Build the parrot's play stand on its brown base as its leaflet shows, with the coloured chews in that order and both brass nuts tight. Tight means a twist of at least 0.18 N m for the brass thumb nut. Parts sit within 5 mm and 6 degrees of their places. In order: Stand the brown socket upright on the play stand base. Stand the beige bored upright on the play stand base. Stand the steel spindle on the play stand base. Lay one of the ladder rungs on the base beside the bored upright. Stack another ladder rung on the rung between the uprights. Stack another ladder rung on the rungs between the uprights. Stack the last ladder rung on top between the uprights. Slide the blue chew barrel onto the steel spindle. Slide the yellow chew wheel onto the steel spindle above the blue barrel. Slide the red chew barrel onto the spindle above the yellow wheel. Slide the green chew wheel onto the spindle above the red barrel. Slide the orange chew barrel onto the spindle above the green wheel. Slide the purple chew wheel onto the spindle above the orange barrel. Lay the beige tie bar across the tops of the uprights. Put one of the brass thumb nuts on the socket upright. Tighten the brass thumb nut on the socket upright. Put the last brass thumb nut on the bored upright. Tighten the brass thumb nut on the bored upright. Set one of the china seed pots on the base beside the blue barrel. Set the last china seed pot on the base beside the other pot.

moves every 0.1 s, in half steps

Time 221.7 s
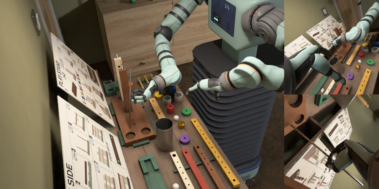C540 R470668453401512504495492400000t515530591i516544592m505538553e510650547 L538650426489595529597517483081t513510603i518411604m503410605e636629400

hold
Ri501496498
hold
hold
R501496502510500493500
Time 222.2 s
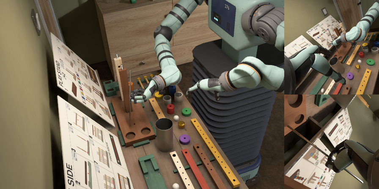C540 R470668453401513505495493400000t516530591i516544592m505538553e510650547 L538650426489595529597517483081t513510603i518411604m503410605e636629400

R501496502519500485500
R501496502520500484500
R503496501519500485500
R503496501512500489500
hold
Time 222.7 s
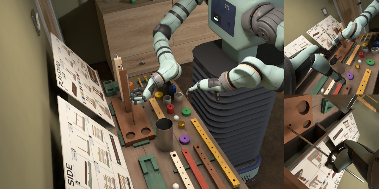C540 R470668452403523507495509401000t516530590i516544592m505538553e509648545 L538650426489595529597517483081t513510603i518411604m503410605e636629400

hold
hold
hold
hold
hold
R501496504492500498500
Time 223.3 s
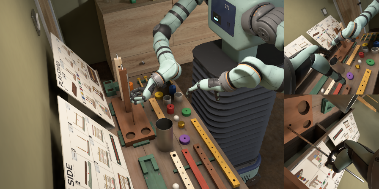C540 R470668452403523507495509401000t516530590i516544592m505538553e509648545 L538650426489595529597517483081t513510603i518411604m503410605e636629400

R499494506486500497500
R499494506491500497500
hold
hold
hold
hold
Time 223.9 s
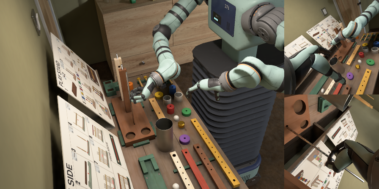C540 R469668453404526506495503400000t516530590i516544592m505538553e509649547 L538650426489595529597517483081t513510603i518411604m503410605e636629400

R502496503498500501500
hold
hold
hold
R503498501
R503498498
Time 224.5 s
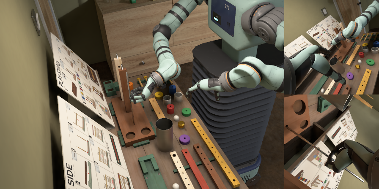C540 R469668453404526506495502400000t516530590i516544592m505538553e509649547 L538650426489595529597517483081t513510603i518411604m503410605e636629400

R504496499
hold
hold
Rt499505497
hold
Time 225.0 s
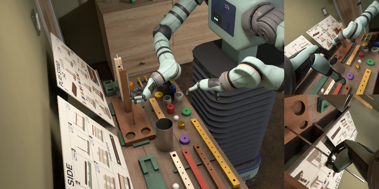C540 R470668452404526506495502400000t515530590i516544592m505538553e509649546 L538650426489595529597517483081t513510603i518411604m503410605e636629400

hold
hold
R502498503e496494498
R502502503
R502506503
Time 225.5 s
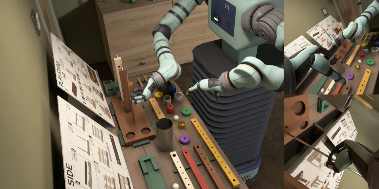C540 R470669452403525506495502400000t515531590i516544592m505538553e509648546 L538650426489595529597517483081t513510603i518411604m503410605e636629400

R502510503
R502506503
hold
hold
hold
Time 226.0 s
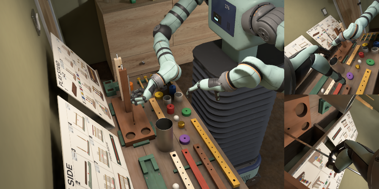C540 R470670452404526506495502400000t513531590i516545592m505538553e509649546 L538650426489595529597517483081t513510603i518411604m503410605e636629400

R499492503
R501486504499500498500t502504498i501494497
R501488504488500496500
R499494503478500496500
R499496503483500497500
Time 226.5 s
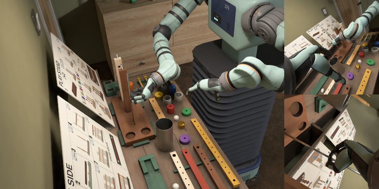C540 R470669453404528504495497400000t514530590i516544593m505538553e509650548 L538650426489595529597517483081t513510603i518411604m503410605e636629400

hold
hold
hold
hold
hold
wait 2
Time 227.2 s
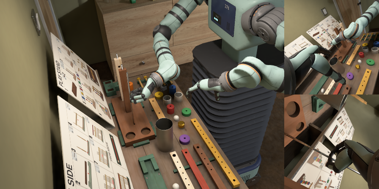C540 R470669452404529503495492400000t514530590i516544593m505538553e509650548 L538650426489595529597517483081t513510603i518411604m503410605e636629400

R504498502
R506498501
hold
hold
R502496503
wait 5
R501498502
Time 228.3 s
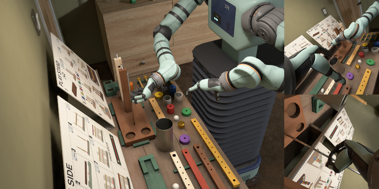C540 R470669452404529503495492400000t514530590i516544593m505538553e509650548 L538650426489595529597517483081t513510603i518411604m503410605e636629400

R501504502
R501508502
R502506503
hold
hold
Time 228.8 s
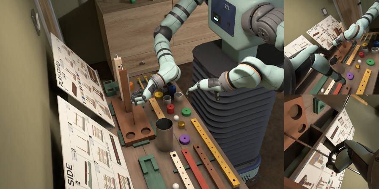C540 R470671452404529503495492400000t514530590i516544593m505538553e510651548 L538650426489595529597517483081t513510603i518411604m503410605e636629400

R501496502t502505498i500495496
hold
hold
R501506502
R499514503499500498500
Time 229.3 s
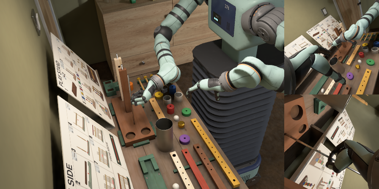C540 R470673452405530503495492400000t514530590i516544592m505538553e510651547 L538650426489595529597517483081t513510603i518411604m503410605e636629400

R498518504
R498518504
hold
R502500503
R502498503499500498500
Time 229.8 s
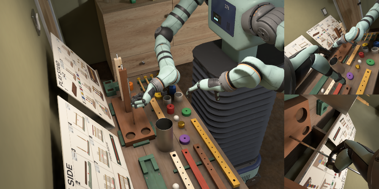C540 R470676452405530502495491401000t514530590i516544592m505538553e511652547 L538650426489595529597517483081t513510603i518411604m503410605e636629400

hold
hold
R499500503t501502499i501497498
Rt500499500i500499500
Ri500501500
R501496502t500498500i500502500
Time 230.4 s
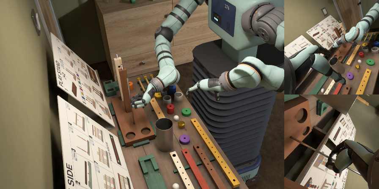C540 R470676452405531502495491401000t514530590i516544592m505538553e511652547 L538650426489595529597517483081t513510603i518411604m503410605e636629400

Rt500497500i499503500
R502496503t500492502i499510500m500499504
Rt499489501i498514499m500498506
R504494502t499491500i498513500m500500506
R517490503t500496499i499507500m500500505
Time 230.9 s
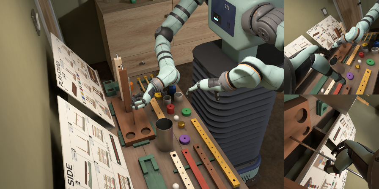C540 R470676452405531502495491401015t514519591i514558592m505536558e511652547 L538650426489595529597517483081t513510603i518411604m503410605e636629400

R533486502m500501504e503504498
R542484501m500500503
R544482501
R542482501
R536484500
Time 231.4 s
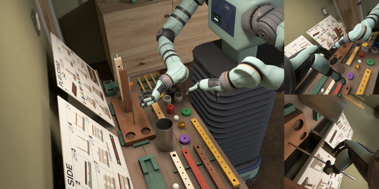C540 R480673452405531502495491401017t514518591i514560592m505536562e514655547 L538650426489595529597517483081t513510603i518411604m503410605e636629400

R522490500
hold
hold
hold
hold
Rt500498503i500503504m500500503
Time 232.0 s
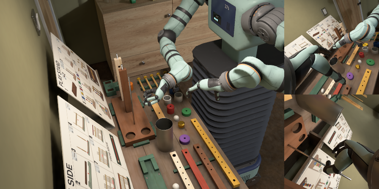C540 R483672452405531502495491401017t514518591i514561592m505536562e515656547 L538650426489595529597517483081t513510603i518411604m503410605e636629400

Rt500491510i500512511m499502517
Rt500480513i501522512m498519535
Rt500476509i503521507m498546537
Rt500481503i504515501m499545524
Rt499490500m500531509
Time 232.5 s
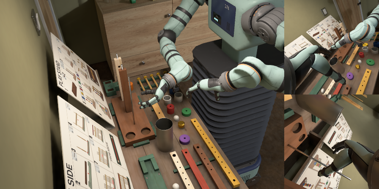C540 R483672452405531502495491401078t514492604i517587604m503578605e515656547 L538650426489595529597517483081t513510603i518411604m503410605e636629400

Rt499495499m500516500
Ri501501500
hold
hold
hold
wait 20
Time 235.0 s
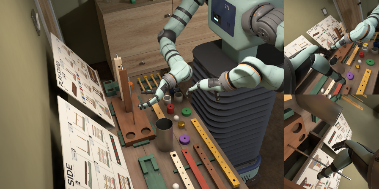C540 R483672452405531502495491401080t513489603i518589604m503589605e515656547 L538650426489595529597517483081t513510603i518411604m503410605e636629400

R500500517493502493500t500504501i500497501m500498500
R498502533487504485500t500512501i500490501m500492500
R496504544483506478500t500516501i500485501m500487500
R495508549479508473500t499514500i500487500m500487500e500520546
R494508552475508471500t499513500i500489500m500488500
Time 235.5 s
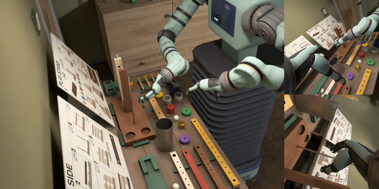C540 R482674461413549501487479403056t513506604i518573605m503576605e514660556 L538650426489595529597517483081t513510603i518411604m503410605e636629400

R494508552475508471500t500513500i500488500m500488500
R494508552478508471500t500512500i500488500m500488500
R494508552478508471500t500504500i500495500m500489500
R492508553478508471500t500503500i500495500m500495500
R492510553478508471500t500498500i500499500m500501500e509514552
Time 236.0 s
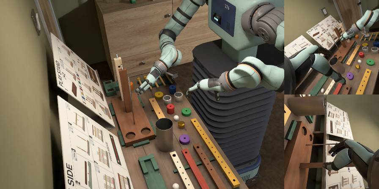C540 R480678475430571494472465411031t513517604i518561605m503561605e517666571 L538650426489595529597517483081t513510603i518411604m503410605e636629400

R492510553477508472500t501510498i500492498m500498499e509512552
R492508553477508472500t500501500i500499500m500498500e511510553
R492510553478508471500t500506499i500495499
R492510553478508471500t501516496i499489498m500494499
R492510553477508470500t500499500i500502500m500499500
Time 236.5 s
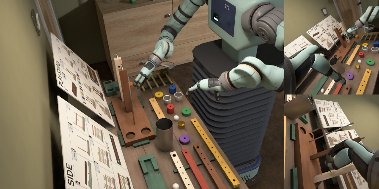C540 R479682489452586481454457422013t513529602i517551604m503557604e520669586 L538650426489595529597517483081t513510603i518411604m503410605e636629400

R492512553478508471500t500494501i500506501
R492512553478508471500m500503501
R492512553477508472500
R494512552477508472500e512490557
R494512552478508471500e509486557
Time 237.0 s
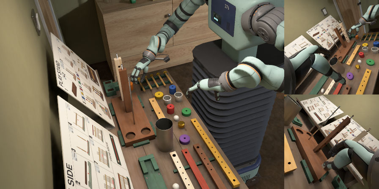C540 R477686501472590467439457434027t513520604i517559605m503560605e524669601 L538650426489595529597517483081t513510603i518411604m503410605e636629400

R494512555477508470500e515486555
R494512555477506470500
R492512553477506472500
R492514553477508472500
R494514552477508470500
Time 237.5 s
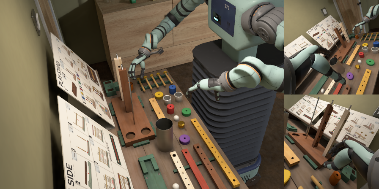C540 R475690516497585447421465449027t513519604i517559605m503560605e528664616 L538650426489595529597517483081t513510603i518411604m503410605e636629400

R494514552477506470500
R495514554478506471500
R494514552478508471500
R496514551477506470500
R498514547477504470500
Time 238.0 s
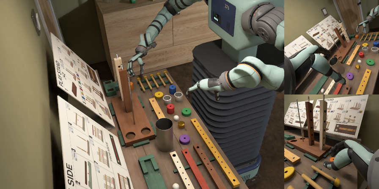C540 R474694530516570430410480460027t513519604i517559605m503560605e527652629 L538650426489595529597517483081t513510603i518411604m503410605e636629400

R499514544478506471500
R493516551478510471500e420382503
R489518556479510473500e434408489
R495522549480506475500e464454486
R503534534485502478500
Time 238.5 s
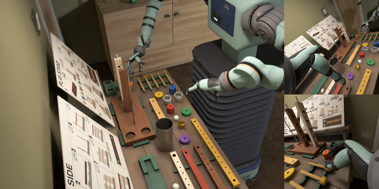C540 R472700542524550417405496470027t513519604i517559605m503560605e512629629 L538650426489595529597516483081t513510603i518411604m503410605e636629400

R505540521491502487500
R503526508
R503510501
hold
hold
R503496501
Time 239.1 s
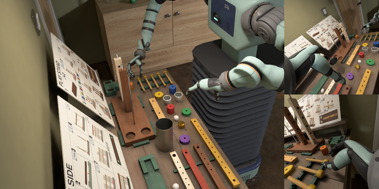C540 R472705544526547415404499471027t513519604i517559605m503560605e511632627 L538650426489595529597516483081t513510603i518411604m503410605e636629400

hold
hold
R502504496
R503510491499500498500
R504514488
R504514488498500501500
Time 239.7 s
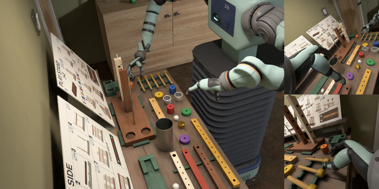C540 R473707542526546415404500470027t513519604i517559605m503560605e510634625 L538650426489595529597516483081t513510603i518411604m503410605e636629400

R504512488498500501500
R505512489
R504506492
hold
hold
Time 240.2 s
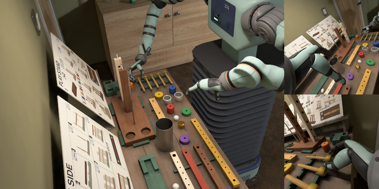C540 R473710540526545415404499470027t513519604i517559605m503560605e510637624 L538650426489595529597516483081t513510603i518411604m503410605e636629400

hold
Rt500504500i500496500m500495500
hold
Rt500504500i500496500m500495500
Rt500503500i500496500m500495500
R502498499t500503500i500496500m500495500
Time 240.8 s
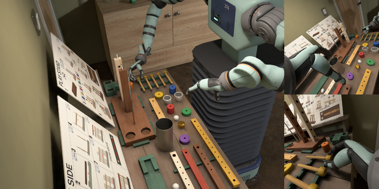C540 R473710540526545415404499470017t513524604i517554605m503553605e510637624 L538650426489595529597516483081t513510603i518411604m503410605e636629400

Ri500495500m500495500
Rt499498500i500495500m500499500
Rt500502499i500499499m500499499
Rt500508498i500498498m500498498
Rt501511497i500497498m500497498
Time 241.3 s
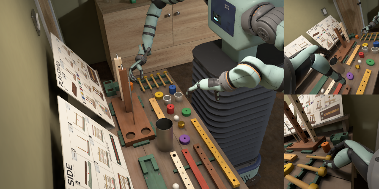C540 R473710539526545415404499470014t513525604i518552605m503551605e510637624 L538650426489595529597516483081t513510603i518411604m503410605e636629400

Rt500507498i500497499m500498499
R501494502t500506499
R498474501i500496499m501497499
R493456497
R477458491497500499500t501507498
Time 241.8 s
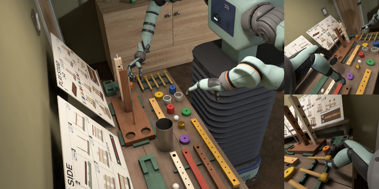C540 R472704539526545415404499471014t513525604i518552605m504551605e510634625 L538650426489595529597517483081t513510603i518411604m503410605e636629400

R457470486496500498500t501508498i499495499
R434480477493500497500t501509498m500496499
R421488472493500497500
R419490470494500499500t501509497i500494498
R429490473
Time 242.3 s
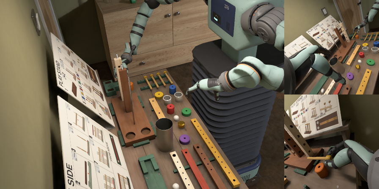C540 R452700532528540413405500470013t513525604i518551605m503551605e501632613 L538650426489595529597516483081t513510603i518411604m503410605e636629400

R453492474497502499500
R478494474
R492496484
hold
hold
hold
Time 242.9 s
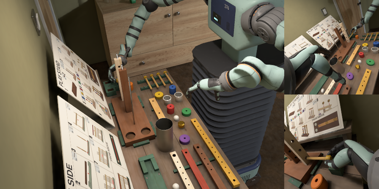C540 R447699527527539412404500471013t513525604i518551605m503551605e498633605 L538650426489595529597517483081t513510603i518411604m503410605e636629400

hold
R505496497498502501500
R507496493498504501500
R506496494
R506498494
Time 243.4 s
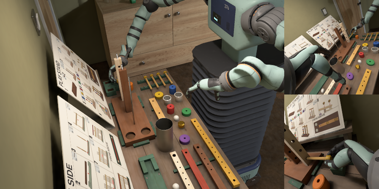C540 R448699526525539411404499472013t513525604i518551605m503551605e498634606 L538650426489595529597517483081t513510603i518411604m503410605e636629400

R506498491
R505496489
R504496492
hold
hold
hold
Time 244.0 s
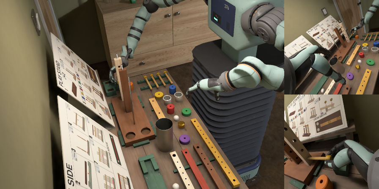C540 R449699524525539411404499472013t513525604i518551605m503551605e498635606 L538650426489595529597516483081t513510603i518411604m503410605e636629400

R507498478
R514498452
R519496439
R522496437
R520496441
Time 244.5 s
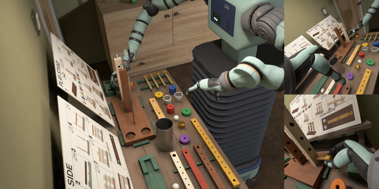C540 R452699511525539411404500472013t513525604i518551605m503551605e499639601 L538650426489595529597516483081t513510603i518411604m503410605e636629400

R518496452498500501500e499518474
R511498473
R504498492
hold
R501496502
